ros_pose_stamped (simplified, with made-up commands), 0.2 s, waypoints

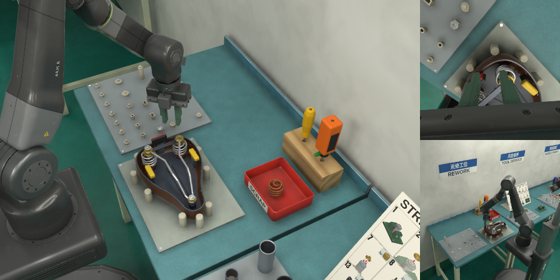R 458 141 139, 0 0 -100, 74 -67 0, 28. Base. Camera 145 -737 1002, 31 63 -72, 89 -45 -1
pose: {position: {x: 0.4582, y: 0.1407, z: 0.1395}, orientation: {x: 0.913, y: 0.407, z: -0.001, w: 0.001}}
gripper: {position: 0.0281}
base: {forward: 0.0000, left: 0.0000, turn_left: 0.000}

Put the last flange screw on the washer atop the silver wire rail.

pose: {position: {x: 0.4573, y: 0.1763, z: 0.1378}, orientation: {x: 0.961, y: 0.276, z: -0.002, w: 0.001}}
base: {forward: -0.0001, left: -0.0002, turn_left: 0.000}
